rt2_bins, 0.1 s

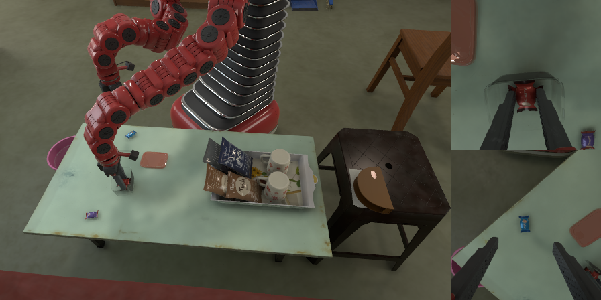R 509 -8 149, 2 1 -100, 0 100 1, 80. L 651 197 28, 0 0 -100, 52 85 0, 30. Camera 699 818 870, -40 -46 -79, -76 65 0

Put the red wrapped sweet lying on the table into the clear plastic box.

0 128 128 128 128 128 128 0 128 127 129 128 128 128 115
